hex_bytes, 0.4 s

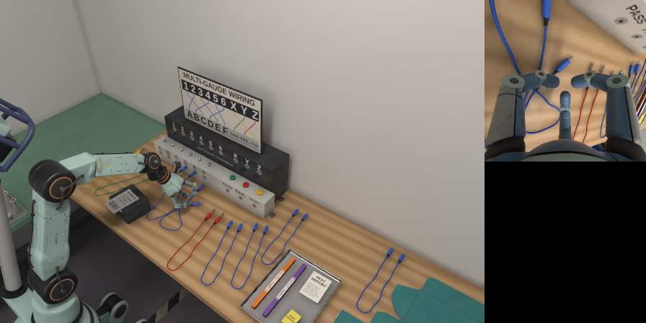R -242 1132 1106, 49 86 11, 60 -25 -76, 21, tips 0 -18 132, 16 9 132, -16 9 132. Base. Camera 1186, -2 65 76, 100 3 0

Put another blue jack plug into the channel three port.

82F7D29FF78D7B18E9DFF8008008008008008008107FE7FE800800800
